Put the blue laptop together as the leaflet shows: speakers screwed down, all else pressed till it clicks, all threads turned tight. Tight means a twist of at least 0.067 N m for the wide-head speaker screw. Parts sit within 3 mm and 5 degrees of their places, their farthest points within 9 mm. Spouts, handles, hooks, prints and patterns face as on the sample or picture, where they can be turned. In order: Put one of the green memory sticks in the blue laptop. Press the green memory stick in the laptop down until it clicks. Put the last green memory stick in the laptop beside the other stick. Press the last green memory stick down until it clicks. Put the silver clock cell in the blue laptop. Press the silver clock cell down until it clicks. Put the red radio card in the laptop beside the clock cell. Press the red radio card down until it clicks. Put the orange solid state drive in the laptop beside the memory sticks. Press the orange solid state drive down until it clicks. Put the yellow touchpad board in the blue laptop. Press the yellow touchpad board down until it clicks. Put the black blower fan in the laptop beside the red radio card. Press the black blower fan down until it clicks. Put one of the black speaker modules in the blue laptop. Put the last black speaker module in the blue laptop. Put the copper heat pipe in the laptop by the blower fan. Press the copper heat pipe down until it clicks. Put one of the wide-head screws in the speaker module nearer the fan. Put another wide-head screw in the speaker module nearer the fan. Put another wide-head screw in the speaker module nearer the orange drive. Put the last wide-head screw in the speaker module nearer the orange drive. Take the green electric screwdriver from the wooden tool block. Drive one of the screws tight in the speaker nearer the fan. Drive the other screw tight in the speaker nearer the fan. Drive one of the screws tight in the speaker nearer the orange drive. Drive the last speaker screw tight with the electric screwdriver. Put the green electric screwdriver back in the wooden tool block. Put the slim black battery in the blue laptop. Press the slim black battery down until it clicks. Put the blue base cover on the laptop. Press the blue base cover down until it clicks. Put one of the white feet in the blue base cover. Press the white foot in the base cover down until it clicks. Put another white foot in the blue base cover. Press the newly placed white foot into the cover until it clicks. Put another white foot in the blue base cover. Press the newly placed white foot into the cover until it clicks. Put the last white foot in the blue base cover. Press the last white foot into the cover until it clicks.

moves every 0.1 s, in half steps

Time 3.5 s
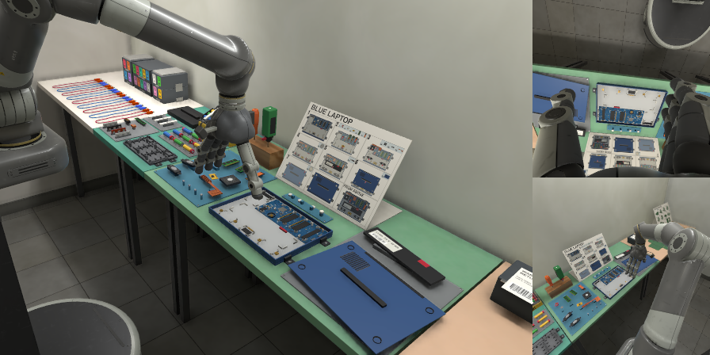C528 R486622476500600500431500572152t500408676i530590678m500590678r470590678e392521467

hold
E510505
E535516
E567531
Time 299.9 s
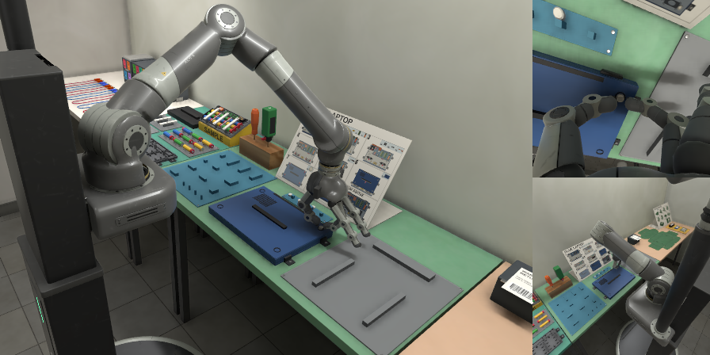C528 R550675505501600499582499442012t500481658i530624657m500516660r470624658e475547532

R513494490489500484500r500501499
R512500491489500484500
R511504493493500489500
R505506496496500495500
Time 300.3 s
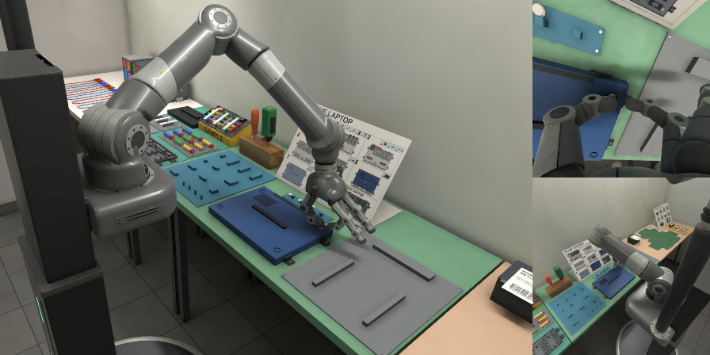C528 R553675503511599492581486442012t500481658i530624657m500516660r470624657e470548535

R500508500
R499510502
R499514502t500500501
R500516500t500499502
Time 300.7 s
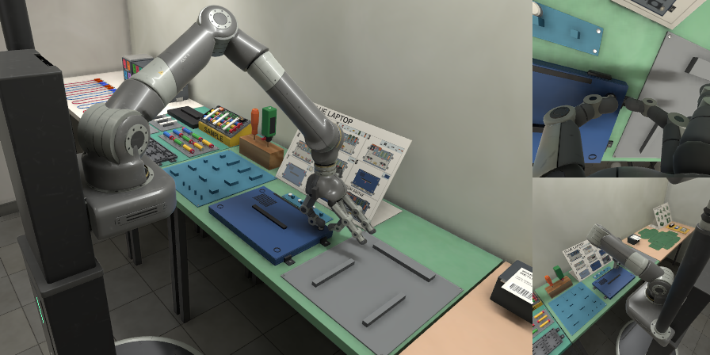C528 R553676503512599492580485442010t500483656i530624657m500516660r470625657e470548536

R500520500t500498503
R501522498t500497504
R502524497t500496506
R502528497t500495507
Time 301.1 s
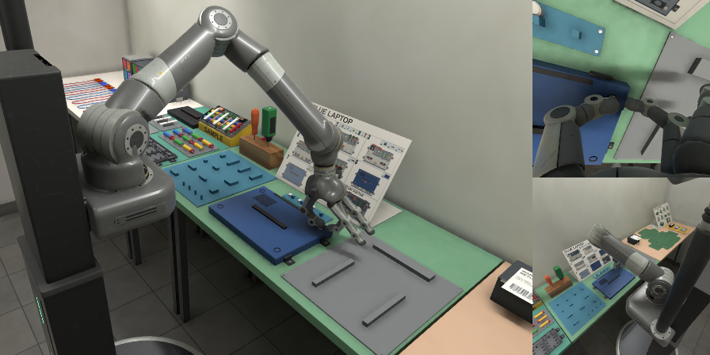C528 R553677503512599493581486442008t500485653i530624657m500516660r470625657e471549536

R502530497t500494508
Rt500493509
Rt500491511
hold
Rt500489512
R504530495t500488513
R504534495t500488514
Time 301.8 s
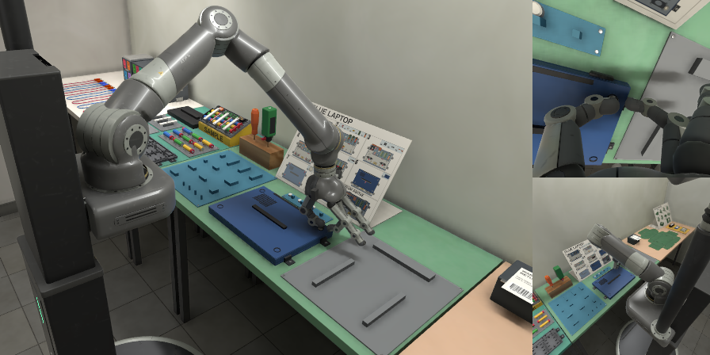C528 R553677503512599493581486442008t500485653i530624657m500516660r470625657e471549535

R502536497t500487514
Rt500486514
Rt500485515
Rt500484515
Rt500483515
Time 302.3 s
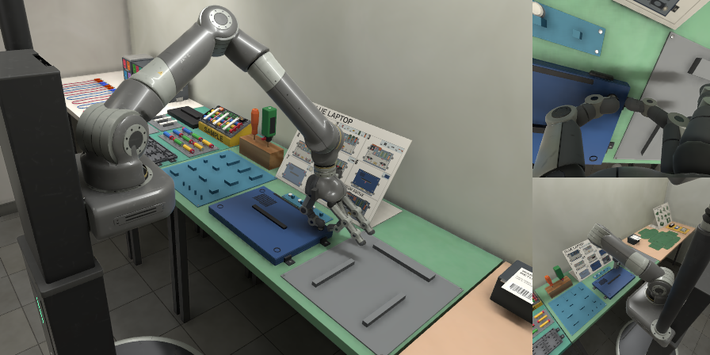C528 R553676503512599493581487442008t500485655i530624657m500516660r470625657e472548535

R502532497t500482515
R502516497t500482515
R501496498t500482513
R497474500e479490507
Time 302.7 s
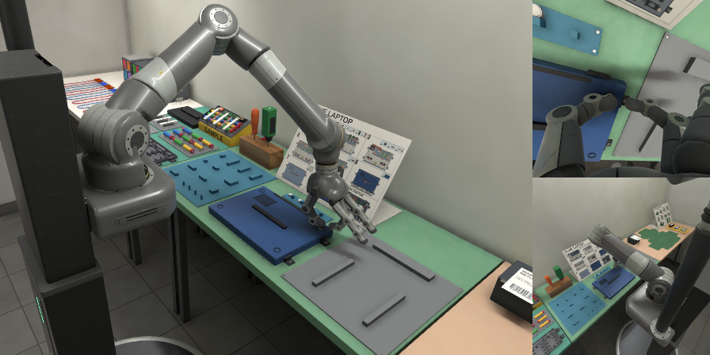C528 R554674503512599493581486442013t500480663i530624657m500516660r470625657e471547535

R494464501e476484504
R498464503t500499499e480484502
R500478500t500510491
R500492500t500513490
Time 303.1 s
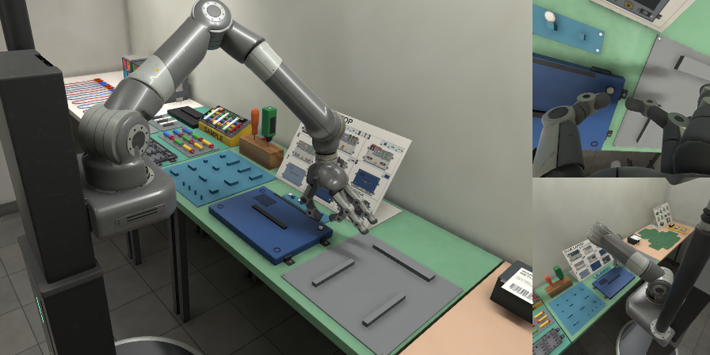C528 R553667503512599492581485443021t500472666i530624657m500516660r470625657e467544535

Rt500510492
R501500498
hold
R499502502499494502500t500499499m500502500
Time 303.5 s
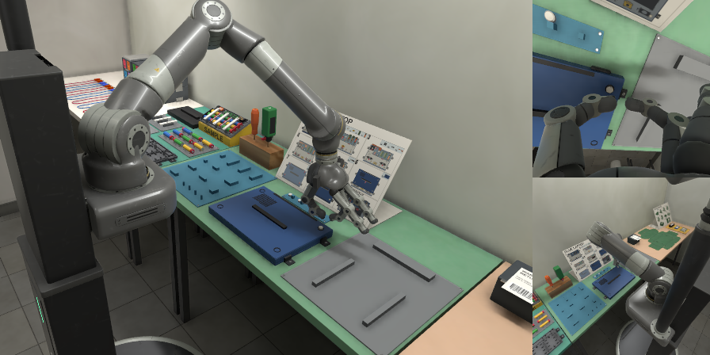C528 R553667503512599492580485443012t500481658i530624657m500516660r470625657e467544535

R495502504499484504500
R491502505499470504500
R487504510498454506500
R485504513498444509500
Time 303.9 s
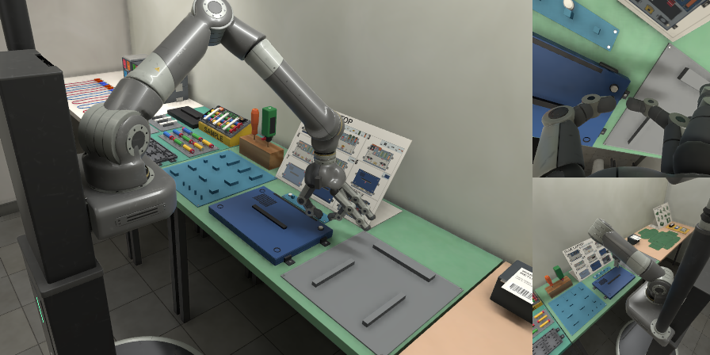C528 R551668504511599493590487458015t500480658i530624657m500518660r470625657e468540532

R486504515497440510500
R486504517498438509500
R488504519500438510500e511482476
R488504519500438510500e514488478
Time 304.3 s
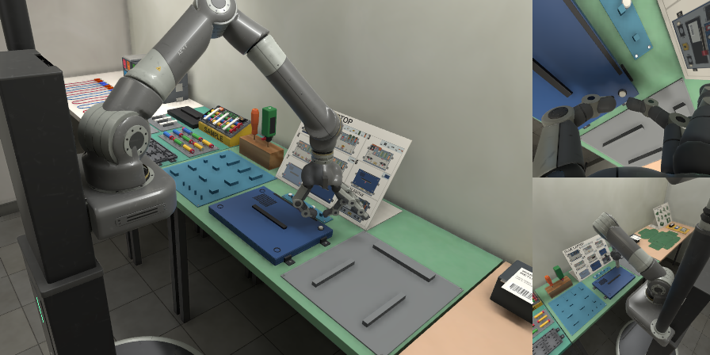C528 R548669508506600496599494509015t500480658i530624657m500518660r470625657e470535526

R491504521501438508500e514486475
R491504521502438507500e515486474
R493504522502438507500
R494504524502438507500
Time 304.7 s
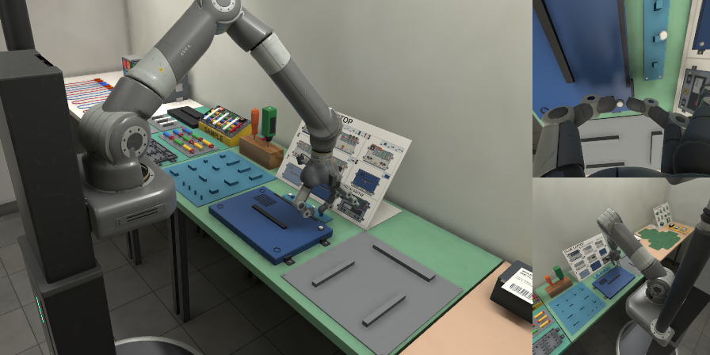C528 R546669513502600498584500555015t500480658i530624657m500518660r470625657e473532521

R496504525504438505500
R496502525505438506500
R498502526505438506500
R499504527506438505500
